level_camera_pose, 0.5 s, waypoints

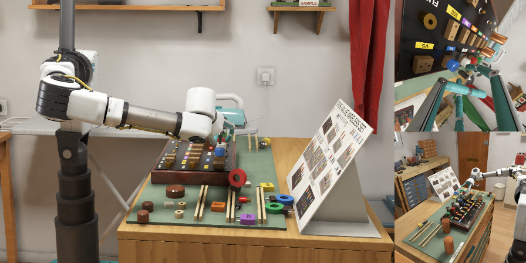R 72 404 1571, 21 56 80, 13 -83 54, 54, tips 0 53 155, 21 9 205, -22 9 205. Base. Camera 527, 0 23 97, 100 -1 0
R518601643521556580513417554054t500500500i500500500m500500500 B500500500

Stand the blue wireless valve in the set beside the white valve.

R518601643521556580513417554077i512509498m488509498
